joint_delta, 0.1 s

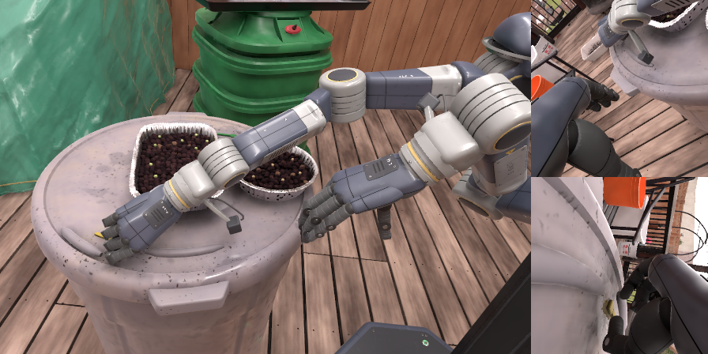R joints 0 76 -92 38 53 -23 -28, 759 37 824, 71 -24 -67, 32 95 0, 11, tips 17 28 106, 18 66 107, 6 43 74, -10 40 66, -22 39 60. L joints -79 64 55 127 -65 -101 -28, 391 86 963, 0 0 -100, -100 0 0, 96, tips 15 12 123, 21 -106 124, 4 -106 125, -13 -107 122, -28 -104 102. Torso joints 489. Camera 529 478 1327, -2 -81 -59, -99 -5 11

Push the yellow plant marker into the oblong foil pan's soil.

R498491500491505511490501t500499500i500500500m500500501r500500501l500500500 L500499501500501500500500
